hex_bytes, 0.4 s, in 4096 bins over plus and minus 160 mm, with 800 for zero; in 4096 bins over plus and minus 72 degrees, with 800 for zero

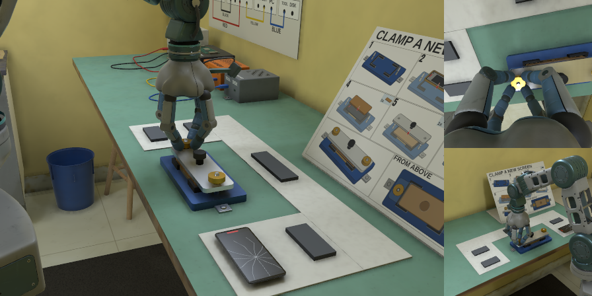R -65 333 840, 0 100 -1, -52 0 -85, 24, tips 0 -21 157, 22 0 158, 0 21 158, -21 0 158. Base. Camera 387, 1 39 92, 100 -2 0

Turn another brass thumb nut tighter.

80F7FE8008038044A5CF28007C480784A80080B8008528107B480080F800800800
